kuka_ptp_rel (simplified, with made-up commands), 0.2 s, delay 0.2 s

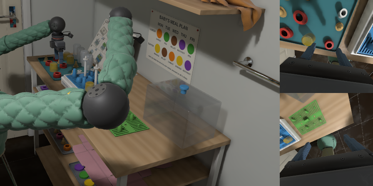R joints 116 45 -86 117 -63 101 -105, 600 -129 313, 0 0 -100, 0 -100 0, 110. L joints -24 72 47 131 90 -116 43, 448 571 104, 4 0 -100, 22 -98 1, 68. Torso joints 475. Camera 257 -1306 798, 32 85 -42, 94 -31 10

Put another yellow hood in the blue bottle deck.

L: PTP_REL {A1 -5.25, A2 -1.05, A3 4.11, A4 -1.77, A5 -0.57, A6 0.79, A7 -3.77}
